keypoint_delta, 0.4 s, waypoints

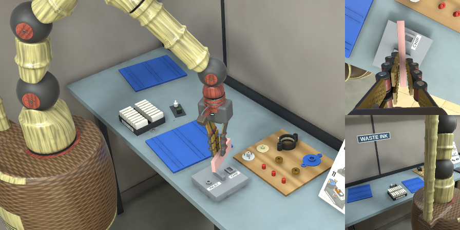R 46 1033 1282, 2 100 1, 88 -2 -48, 11. Base. Camera 1171, -5 57 82, 100 9 0

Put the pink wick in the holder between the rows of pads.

R415500616496500495494501519 B500500500
